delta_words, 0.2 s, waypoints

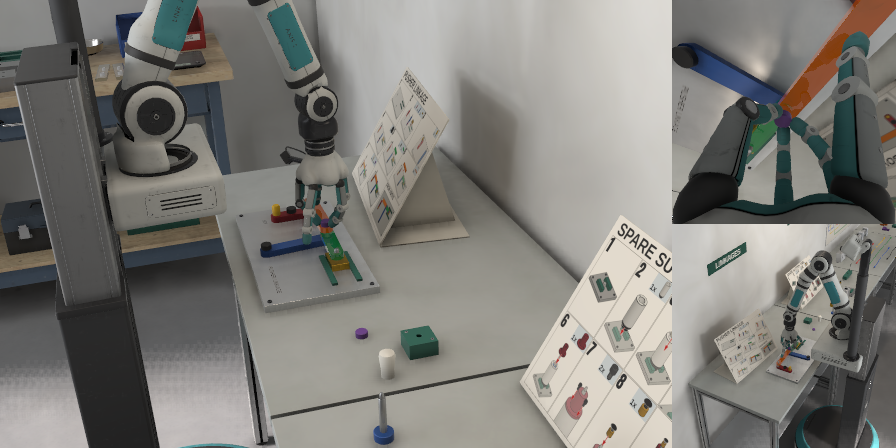R -70 733 1596, 0 100 0, 100 0 -8, 16, tips 0 -16 146, 95 -31 143, 9 13 146, -10 13 146, -89 -29 145. Base. Camera 803, -3 42 91, 100 7 0

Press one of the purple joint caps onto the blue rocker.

R down 1 close 1t500499500i502499499m500500499r499500500l500500500
